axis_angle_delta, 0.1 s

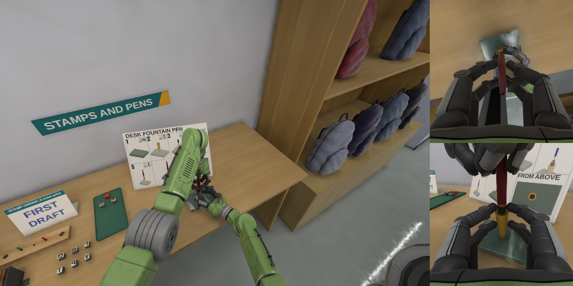R 610 -16 72, 77 64 -9, 64 -77 0, 15, tips 19 -14 147, 18 17 147, -18 19 147, -18 -17 147. L 598 -15 155, 0 0 -100, 7 -100 0, 14, tips 19 15 146, 18 -15 146, -18 -8 144, -18 8 144. Base. Camera 118 -14 806, 75 -11 -66, -15 -99 0

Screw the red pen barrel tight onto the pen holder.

right position: 0.0 0.0 0.0; rotation: 0.03 0.21 -0.98 0.5; gripper: 3.6; thumb: 0.0 -1.4 0.0; index: 0.0 1.2 0.0; middle: 0.0 1.2 0.0; ring: 0.0 -1.2 0.0
left position: 0.0 0.0 0.1; rotation: 0.05 0.08 -1.00 0.5; gripper: 3.7; thumb: 0.0 1.4 0.0; index: 0.0 -1.4 0.0; middle: 0.0 -1.8 0.2; ring: 0.0 1.8 0.2
base: 0.0 0.0 0.0
